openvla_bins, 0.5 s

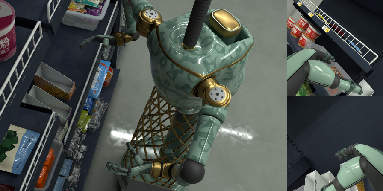R -208 -181 1472, -45 75 -48, -88 -45 13, 81, tips 13 -10 103, 18 89 104, 3 90 105. L -80 203 1244, -73 -60 32, 67 -56 49, 81, tips 31 0 105, 18 -94 102, 3 -94 105. Camera 1358, 12 -57 -81

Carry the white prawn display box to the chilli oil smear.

128 128 128 128 128 128 255 128 128 128 128 128 128 128 128 128 128 128 128 128 128 128 75 124 79 100 130 114 115 128 108 115
